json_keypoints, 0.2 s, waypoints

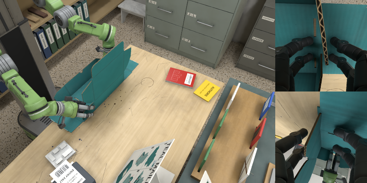R 589 -138 38, 25 70 -67, -95 4 -31, 46, tips 19 -31 147, 18 31 147, -18 31 146, -18 -30 147. L 535 143 18, 4 0 -100, 4 100 0, 29, tips 19 23 146, 18 -22 146, -18 -24 146, -18 23 146. Base. Camera 1109 -557 934, -32 55 -77, 85 52 1
{"right": {"points": [559.1, -221.2, 119.0, 620.4, -138.9, 48.5, 557.5, -136.2, 28.0], "thumb": [18.8, -31.4, 146.6], "index": [18.4, 30.8, 147.0], "middle": [-18.4, 30.9, 146.4], "ring": [-18.4, -29.9, 146.9]}, "left": {"points": [529.9, 143.3, 137.5, 535.6, 168.2, 17.6, 533.5, 118.7, 17.5], "thumb": [18.7, 23.3, 146.0], "index": [18.4, -22.2, 145.6], "middle": [-18.4, -23.5, 146.3], "ring": [-18.4, 23.2, 146.3]}, "base": [0.0, 0.0, 0.000]}

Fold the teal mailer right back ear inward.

{"right": {"points": [556.8, -219.8, 114.1, 623.0, -137.5, 45.2, 550.0, -134.5, 21.6], "thumb": [18.8, -31.7, 146.6], "index": [18.4, 41.4, 148.4], "middle": [-18.4, 31.4, 146.8], "ring": [-18.4, -27.3, 146.5]}, "left": {"points": [529.5, 143.0, 133.0, 535.1, 168.7, 13.1, 533.0, 117.1, 13.1], "thumb": [18.6, 23.0, 145.9], "index": [18.4, -23.9, 146.5], "middle": [-18.4, -23.6, 146.1], "ring": [-18.4, 22.8, 146.1]}, "base": [0.0, -0.1, 0.000]}
